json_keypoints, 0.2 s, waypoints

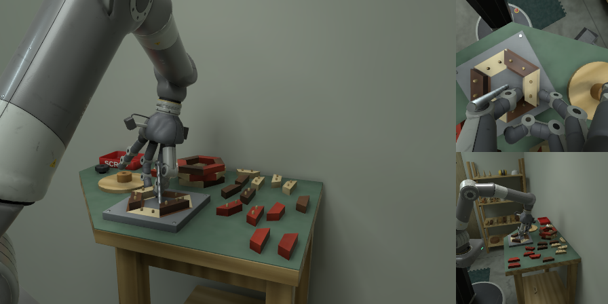R 500 193 45, -25 6 -97, 22 97 0, 29, tips 0 -30 176, 30 126 155, 0 22 178, -30 -25 119. Camera -18 -446 336, 76 60 -25, 62 -78 1
{"arm": {"points": [529.9, 185.8, 160.6, 494.2, 168.8, 44.7, 505.3, 216.9, 44.7], "thumb": [0.0, -30.2, 176.0], "index": [30.3, 126.4, 155.2], "middle": [0.0, 22.5, 177.7], "ring": [-30.3, -25.4, 119.3]}}

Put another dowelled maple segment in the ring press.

{"arm": {"points": [530.0, 185.9, 164.6, 494.0, 167.9, 48.7, 505.5, 217.8, 48.7], "thumb": [0.0, -32.5, 175.4], "index": [30.3, 126.6, 155.8], "middle": [0.0, 23.1, 177.9], "ring": [-30.3, -25.2, 119.3]}}
